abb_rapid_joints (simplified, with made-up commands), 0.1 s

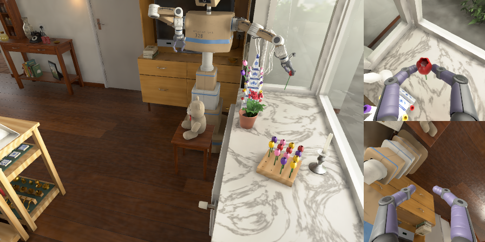R joints 120 30 -91 132 -84 37 -115, 245 -205 434, -15 -5 -99, 62 -78 -5, 36, tips 0 -27 146, 0 26 147. L joints 99 19 114 49 43 52 37, 357 700 354, -35 48 -80, 80 59 0, 26, tips 0 21 145, 0 -21 147. Torso joints 576. Base. Camera 2230 386 1110, -79 -23 -56, -27 96 -2
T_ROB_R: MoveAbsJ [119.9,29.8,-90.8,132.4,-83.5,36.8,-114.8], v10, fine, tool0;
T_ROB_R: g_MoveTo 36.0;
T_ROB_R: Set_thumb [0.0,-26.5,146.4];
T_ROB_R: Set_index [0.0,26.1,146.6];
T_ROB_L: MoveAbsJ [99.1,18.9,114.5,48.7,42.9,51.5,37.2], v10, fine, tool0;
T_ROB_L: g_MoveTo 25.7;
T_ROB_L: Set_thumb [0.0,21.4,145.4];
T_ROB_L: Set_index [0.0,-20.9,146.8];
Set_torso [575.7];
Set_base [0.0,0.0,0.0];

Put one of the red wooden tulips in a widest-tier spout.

T_ROB_R: g_MoveTo 35.8;
T_ROB_R: Set_thumb [0.0,-27.0,146.3];
T_ROB_R: Set_index [0.0,26.0,146.7];
T_ROB_L: MoveAbsJ [98.4,22.3,120.5,50.7,43.1,53.7,40.7], v300, fine, tool0;
T_ROB_L: g_MoveTo 11.3;
T_ROB_L: Set_thumb [0.0,11.4,142.5];
T_ROB_L: Set_index [0.0,-5.7,141.4];
Set_base [0.0,0.1,0.0];
